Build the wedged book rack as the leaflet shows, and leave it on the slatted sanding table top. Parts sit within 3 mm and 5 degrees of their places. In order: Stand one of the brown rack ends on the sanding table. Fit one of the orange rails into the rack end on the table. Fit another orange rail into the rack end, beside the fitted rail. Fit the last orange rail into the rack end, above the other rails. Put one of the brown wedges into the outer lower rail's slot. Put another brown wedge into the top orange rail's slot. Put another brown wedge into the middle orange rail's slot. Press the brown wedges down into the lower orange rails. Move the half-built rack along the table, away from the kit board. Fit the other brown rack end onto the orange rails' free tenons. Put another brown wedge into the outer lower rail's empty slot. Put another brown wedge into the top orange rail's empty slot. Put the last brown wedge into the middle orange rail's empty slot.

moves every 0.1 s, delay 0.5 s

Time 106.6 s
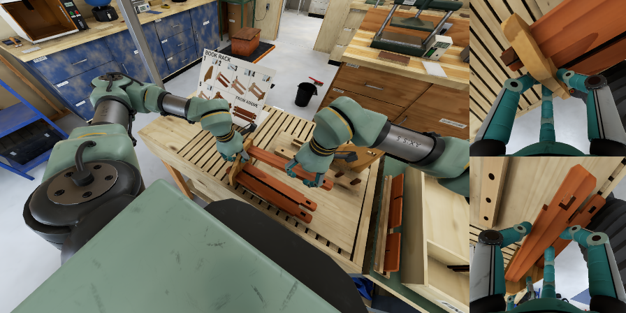C554 R554612318504600505442507419041t500465647i520515644m480515645e610555274 L502622343526596513580486441014t500524647i510494647m493494648e419562350

Lt500470482
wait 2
R500500499501500501500 L499499499499500498500
R500502499 L498500500498500497500
R500503500501499502500 L497501501498500497500
R500504500501499502500 L496502501498500497500
R500504500502499502500 L496503501497500497500
R500504500502500502500t500511496i499492498m501496499 L496504502497500496500
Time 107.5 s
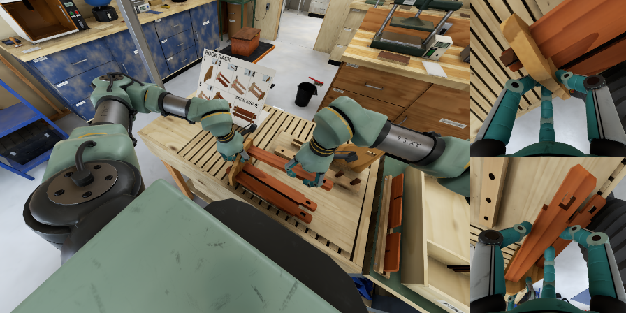C554 R554612318504600505442507419041t500465647i520515644m480515645e609555274 L502623343526596513580487441007t500521646i506495645m496495645e419562350

Rt500504499i500497500m500498500 L496504501
R500501499t500499500i501500500m499500500
Rt500498500i502501500m498501500 Lm531520468
Rt500498500i504502500m497502500
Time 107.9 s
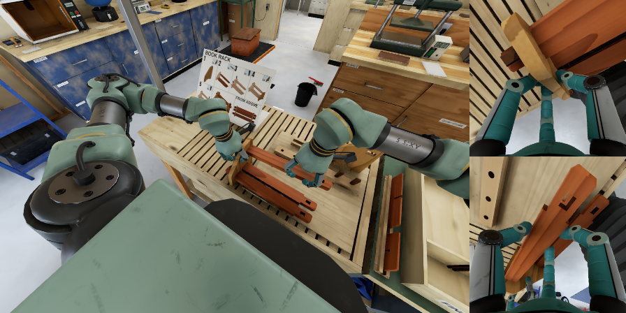C554 R554613319502600507442506419041t500465647i520516644m480515645e610557274 L502623343528595512579484441007t500521646i506495645m496495645e416562349

Rt500497500i504502500m496502500
Rt500495499i512504501m490504501
Rt500499500i514504502m490503502
Rt500501500i514503502m492502502
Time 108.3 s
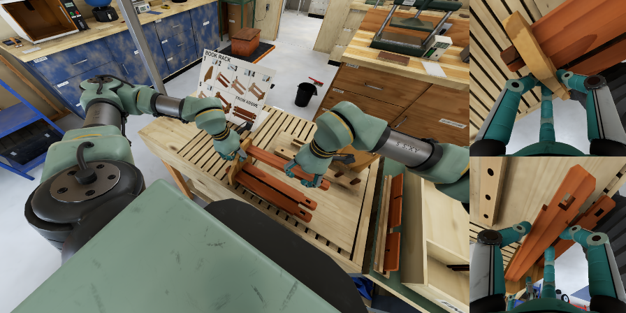C554 R554614319500600508442507419043t500463647i520516644m480516645e611558274 L501623344532594510579479442007t500522646i506496645m496496645e413562348

Ri506501501m495500501
R500497499i500499500
R501488499i497499500
R504478501t500505500i497498500m504497500
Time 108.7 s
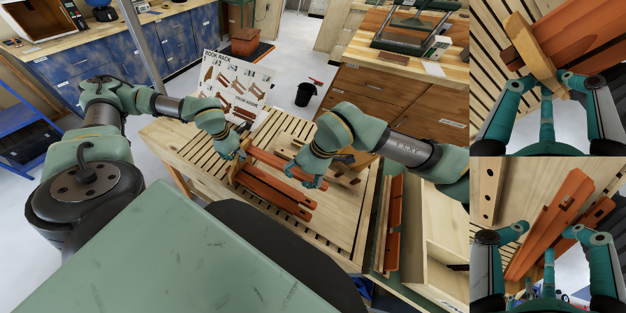C554 R554614319500600508442507419053t500459647i526519645m475518645e611559274 L501623344532594510579479442007t500522646i506496645m496496645e413562347

R516474508499499497500t500506500i496497500
R530475515498499494500i496497500
R543481523498499492500i496498500m502499500
R552486527497499490500t500503499m503498499
